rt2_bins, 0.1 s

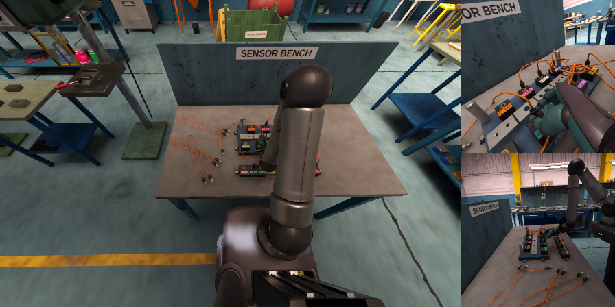R 526 -21 91, 68 37 -63, 51 -86 4, 2, tips 18 36 124, 16 59 125, 6 45 63, -10 43 56, -22 41 51. Base. Head 0 57. Camera 11 154 763, 54 0 -84, 0 -100 0

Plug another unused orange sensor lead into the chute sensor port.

0 127 129 126 124 126 128 255 128 128 128 128 128 128 128 128 128 128 128 128 128 128 128 128 128 128 128 128
